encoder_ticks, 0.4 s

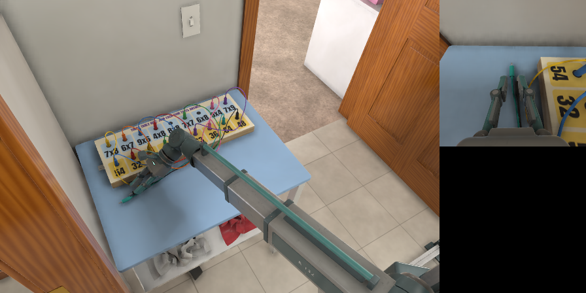R joints 38 80 142 142 56 -78 86, 761 -321 47, 59 57 -58, 70 -71 0, 21. Torso joints 574. Base. Camera 378 222 1030, 11 -62 -78, -98 -20 2
2480,2961,142,142,2684,1159,3029,21,574,0,0,2048

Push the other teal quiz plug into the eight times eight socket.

2447,2942,147,147,2689,1191,3028,21,574,0,0,2048
